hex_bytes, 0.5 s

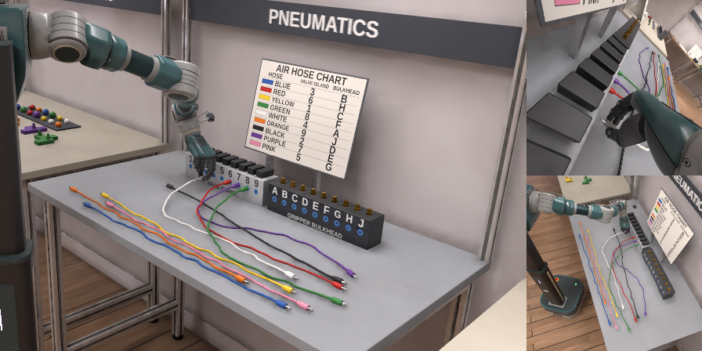R -159 660 1884, -4 100 3, 71 5 -71, 8, tips 14 33 125, 23 57 125, 6 56 126, -10 42 56, -22 41 51. Base. Camera 714, 2 32 95, 100 -6 0

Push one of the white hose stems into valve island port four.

8D480880C81581675AFFF7ED7F48098008008008008008008008008007FB80D801800800800
